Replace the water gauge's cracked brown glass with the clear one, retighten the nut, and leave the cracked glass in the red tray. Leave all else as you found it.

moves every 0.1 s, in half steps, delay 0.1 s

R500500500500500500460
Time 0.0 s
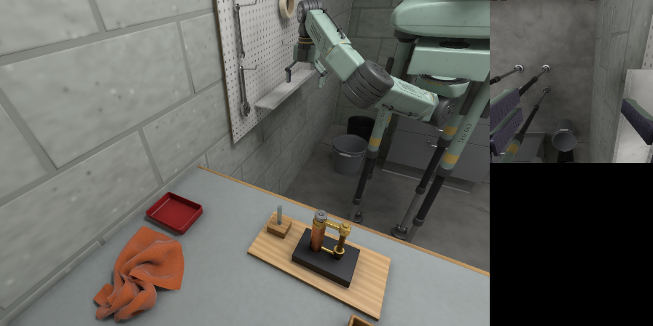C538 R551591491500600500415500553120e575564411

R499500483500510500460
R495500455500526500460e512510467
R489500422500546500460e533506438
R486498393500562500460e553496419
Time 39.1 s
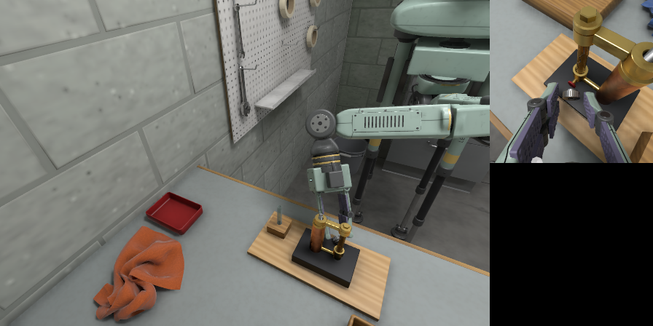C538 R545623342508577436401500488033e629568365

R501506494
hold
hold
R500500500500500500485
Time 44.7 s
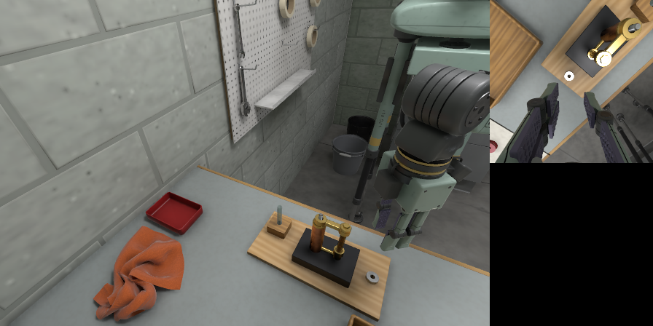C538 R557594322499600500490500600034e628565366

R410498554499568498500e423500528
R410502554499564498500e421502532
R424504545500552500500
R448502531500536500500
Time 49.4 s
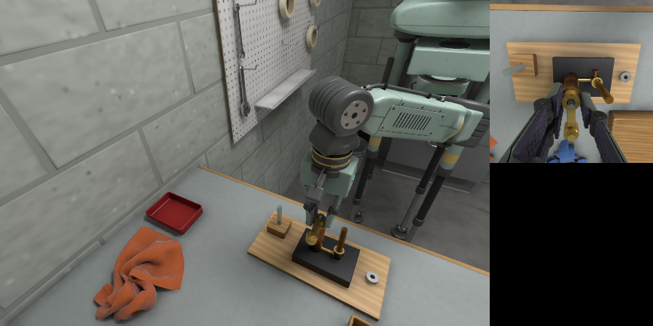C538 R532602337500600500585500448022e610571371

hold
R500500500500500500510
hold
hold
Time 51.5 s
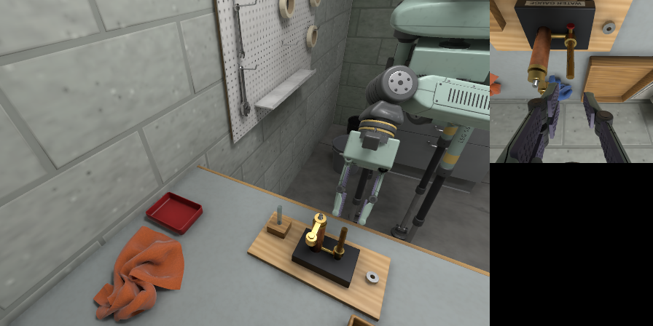C538 R545594332465573442586500448033e656573361

R504524512456500528500
R502516509468502521500
R501508504482502512500
hold
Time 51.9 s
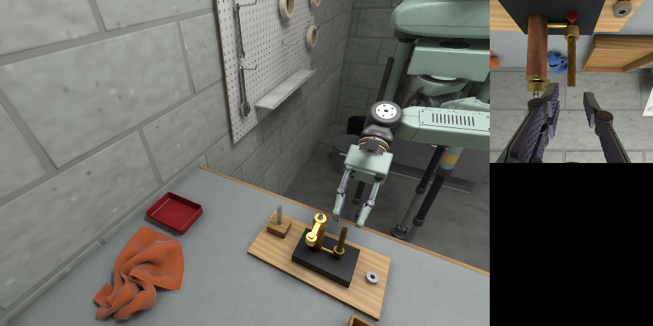C538 R546600335452538421585500448033e663579360

hold
hold
R498522494500498500500
R494544489
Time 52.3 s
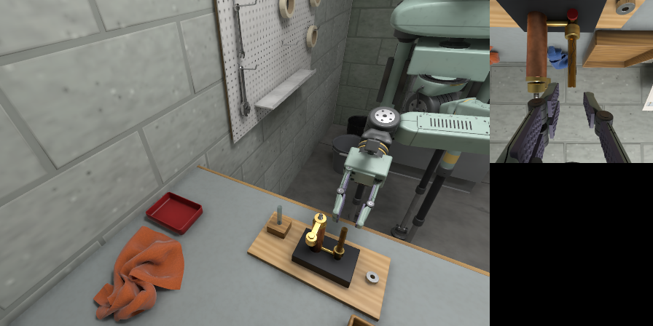C538 R546600335451534420585500448033e664580360

R492554486
R493544488
R497526492
hold
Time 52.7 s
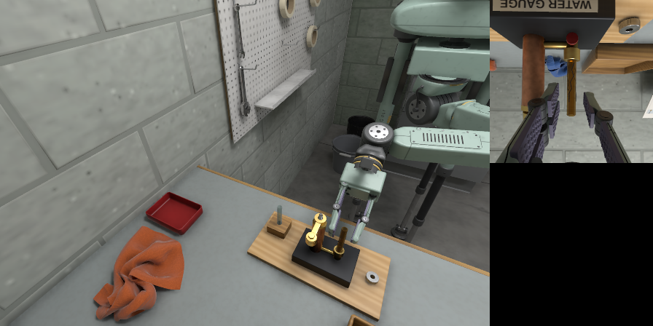C538 R545610332451534420586501448032e662585359

hold
hold
R500500500499500498477
hold
hold
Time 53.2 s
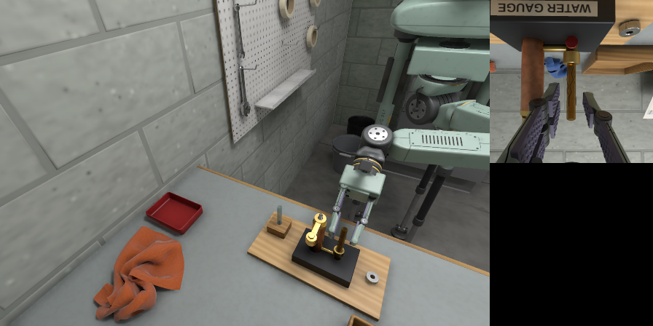C538 R544611332451534420586500448028e662586359

hold
hold
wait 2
R500500500500500500497
hold
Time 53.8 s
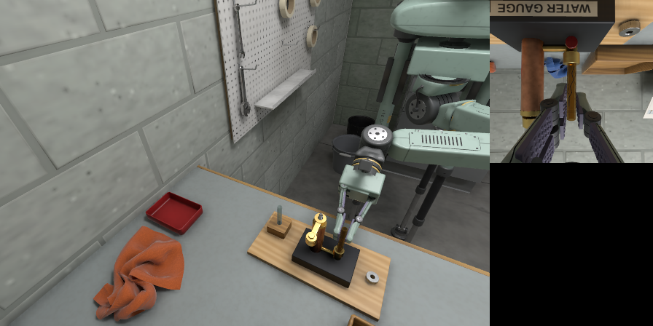C538 R544611332451534420586500448011e662586359

hold
hold
hold
R500478500
R500456500500498500500
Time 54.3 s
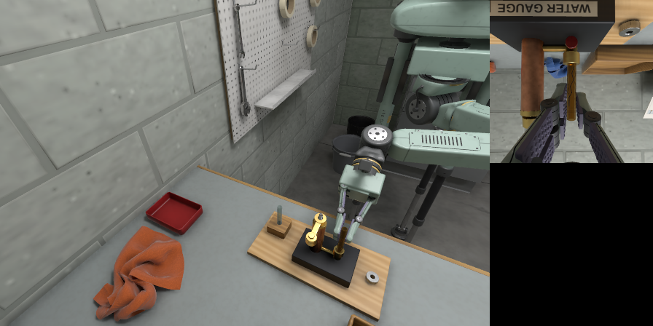C538 R544610332451534420586500448011e662586359

R500444500504494499500
R500444500509488495500
R502446499523472490500
R503444500536456484500
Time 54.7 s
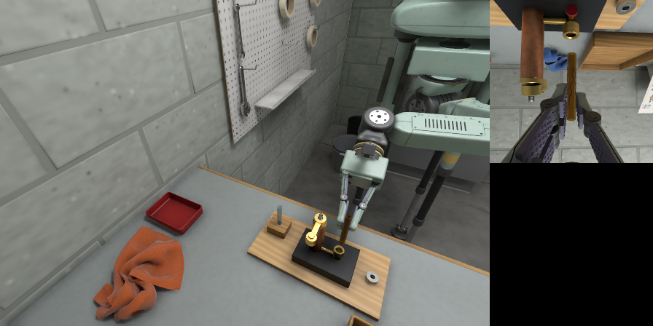C538 R545599332457539418589500454011e660580360

R499444506549446484500e388436520
R497446515554440488500
R481460541555440492500
R464482567554442498500
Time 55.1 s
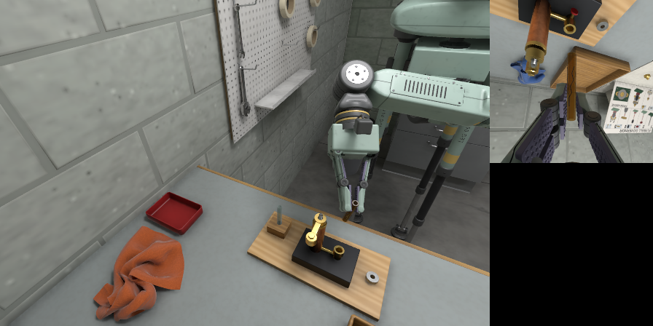C538 R545588334492569428600501490011e639568363

R443496592555438505500e368470556
R434502606557436511500e385452571
R430500615555436518500e407456569
R429500616553436524500e427482553
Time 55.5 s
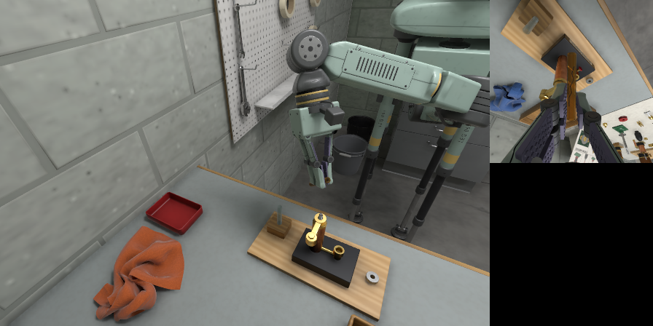C538 R533587353513592463594500534011e613562374

R426504613546440529500e448506531
R425506611541444532500e464520513
R427508607536450533500e483522498
R430506602532452533500e497522490
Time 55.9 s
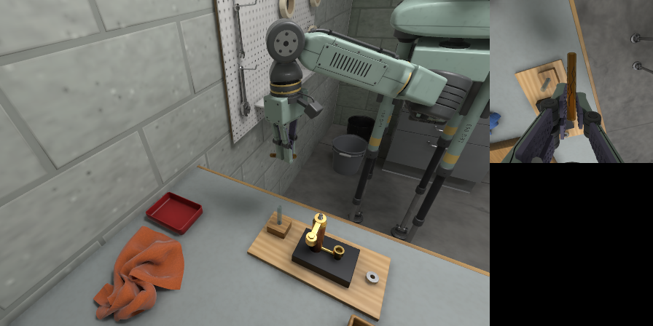C538 R518588376503600497572500569011e600561382

R442506585524460530500e506520485
R459502561516472523500e509514485
R478500530510486513500
R493502508
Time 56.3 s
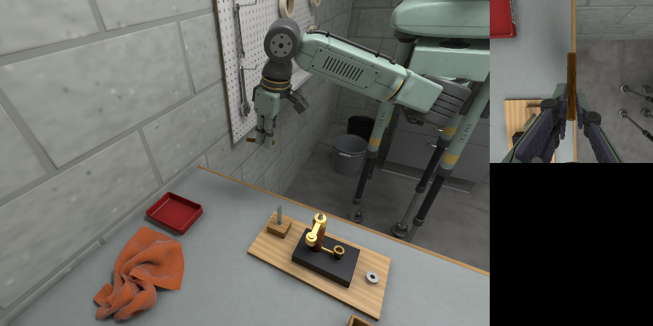C538 R507588392484598510553500585011e600564381

hold
R502500499500500503500
hold
R499500498
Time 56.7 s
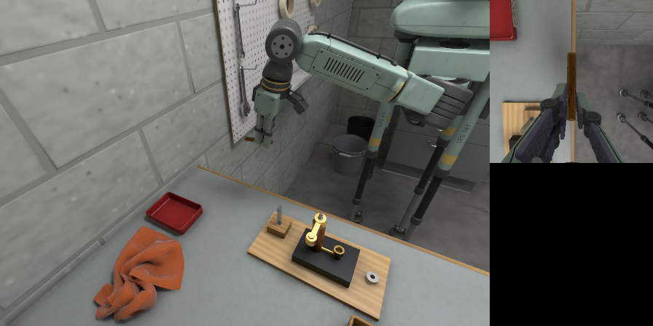C538 R507589393482598511552500585011e600565380

hold
B506495500
B517487500
B529478500
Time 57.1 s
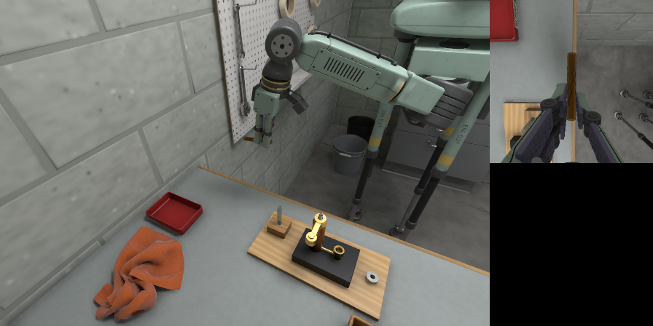C538 R506588392482598511552500585011e600565379

B539470500
B546465500
B549462500
B550462500
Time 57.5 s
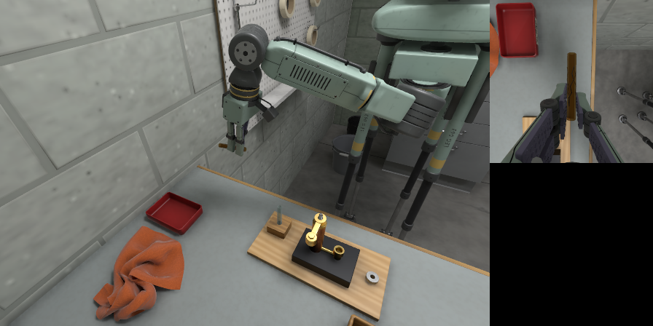C538 R486589385482598511552500585011e583565373

B546465500
B537471500
R506494501500500500500 B527478500
B515488500
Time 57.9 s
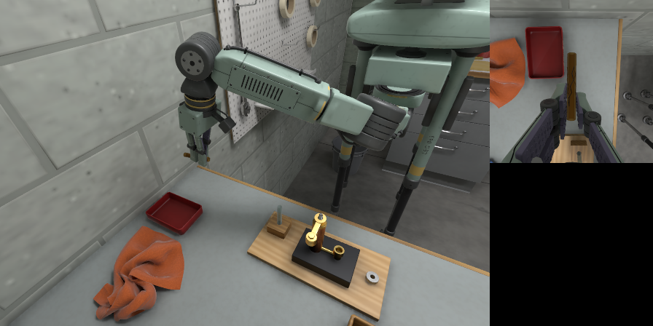C538 R465589377482598511552500585011e560565365

hold
hold
hold
hold
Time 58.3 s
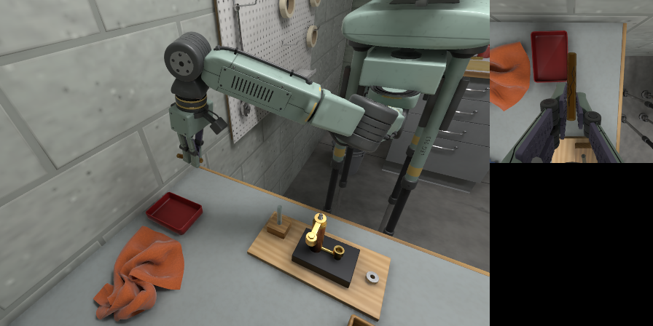C538 R463588376483598511552500585011e556565363

hold
hold
hold
R485520497
R468542492
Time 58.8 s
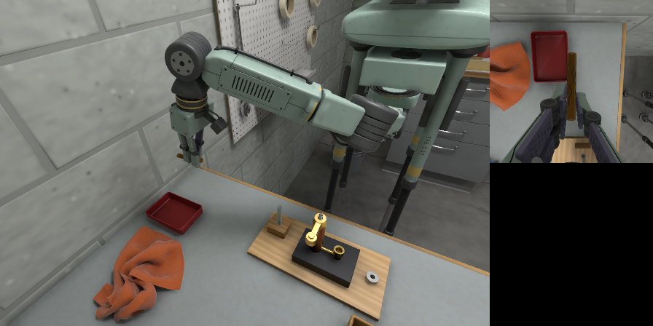C538 R463588376483598511552500585011e556565363

R449566487500498500500
R441580483
R435590483498496501500e454542519
R436592484e456540522
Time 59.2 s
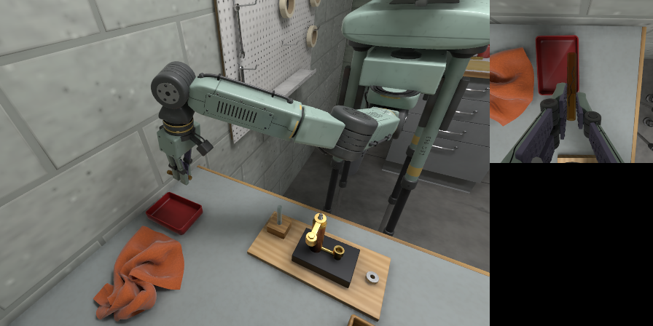C538 R454600374483598511552500586011e549571366

R452592487e469542512
R471592492e488544497
R486586496
R494578499
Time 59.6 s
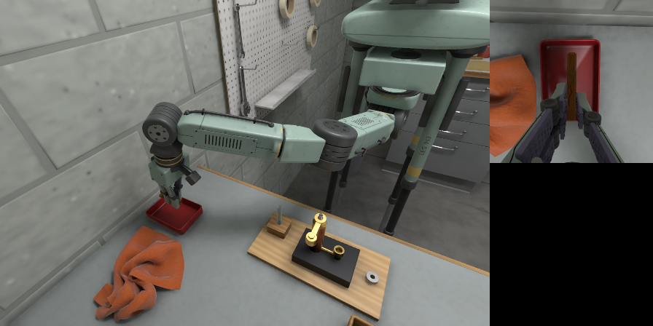C538 R444619371482598510551500586011e542580368

R499558498
R500540500
R500518500
hold
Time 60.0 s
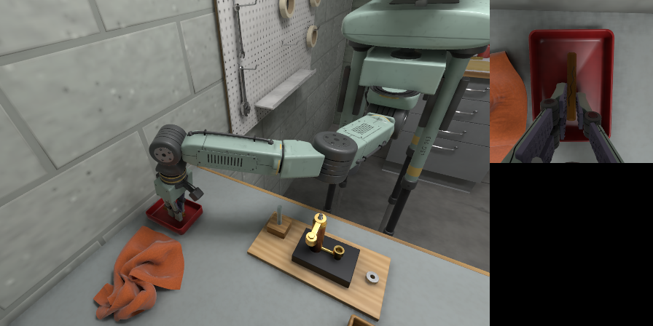C538 R443633371482598510551500586011e543587366

hold
R502500499500498500519
hold
R500500500500500500500
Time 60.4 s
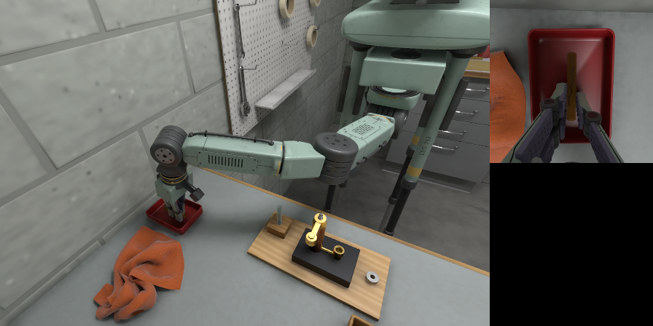C538 R443633371482598510550501587013e543587365

hold
hold
hold
hold
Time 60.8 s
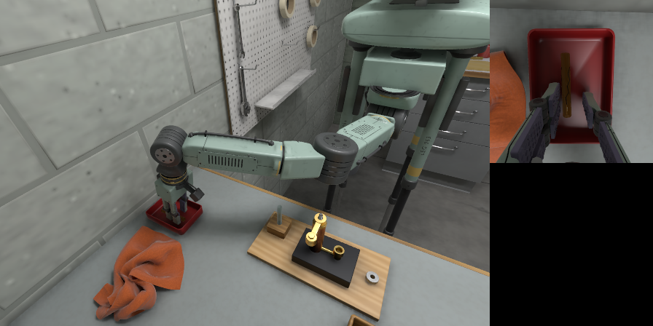C538 R443633371482598510550500586030e543587365

hold
hold
R500474497
R502446499
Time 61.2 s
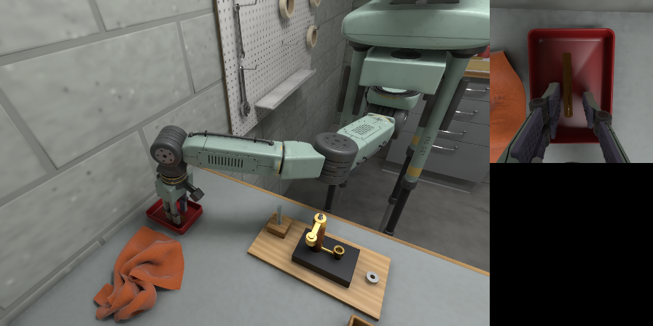C538 R443633371482598510550500586030e543587365

R504420499e494454515
R512414498500498497500
R526422494500496497500
R547440491499494496500
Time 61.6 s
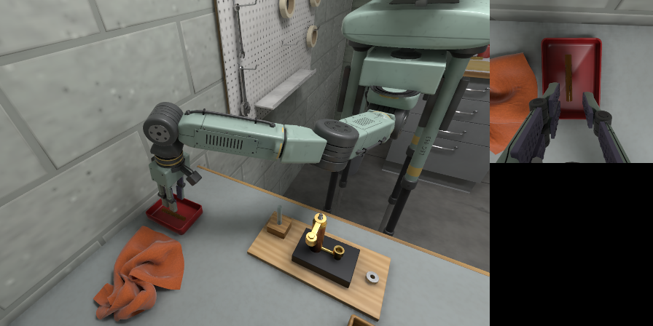C538 R444619370482598510550500587030e543580368

R577460482497492492500
R599476477495488491500e580474446
R612484474494486489500e593474444
R617486476496486488500e592476452
